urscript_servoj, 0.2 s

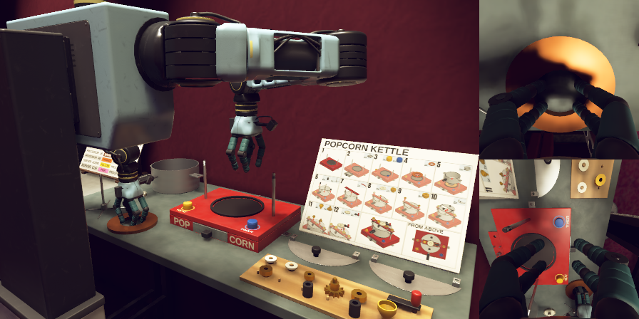R joints 88 40 -98 115 85 -82 -104, 402 -108 1052, -1 0 -100, -100 1 1, 41, tips 18 -28 131, 19 29 131, -19 27 131, -19 -28 131. L joints 57 67 -110 117 -131 55 -24, 293 269 836, 0 0 -100, 0 -100 0, 38, tips 18 29 130, 19 -25 129, -19 -25 129, -19 28 129. Torso joints 839. Base. Camera -364 -626 1301, 79 56 -25, 57 -82 -1
servoj([1.5436, 0.7061, -1.7128, 2.0130, 1.4854, -1.4397, -1.8197]) # right
rq_move(163) # right
set_thumb([0.018, -0.028, 0.131]) # right
set_index([0.019, 0.029, 0.131]) # right
set_middle([-0.019, 0.027, 0.131]) # right
set_ring([-0.019, -0.028, 0.131]) # right
servoj([1.0027, 1.1674, -1.9278, 2.0458, -2.2876, 0.9531, -0.4141]) # left
rq_move(169) # left
set_thumb([0.018, 0.029, 0.130]) # left
set_index([0.019, -0.025, 0.129]) # left
set_middle([-0.019, -0.025, 0.129]) # left
set_ring([-0.019, 0.028, 0.129]) # left
set_torso([0.839])
set_base([0.000, 0.000, 0.0000])

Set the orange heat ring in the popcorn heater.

servoj([1.5438, 0.7079, -1.7130, 2.0159, 1.4847, -1.4393, -1.8185]) # right
servoj([1.0657, 1.2015, -1.8871, 2.1451, -2.2263, 1.0522, -0.4192]) # left
rq_move(19) # left
set_thumb([0.018, 0.055, 0.130]) # left
set_index([0.019, -0.066, 0.127]) # left
set_middle([-0.019, -0.059, 0.129]) # left
set_ring([-0.019, 0.061, 0.128]) # left
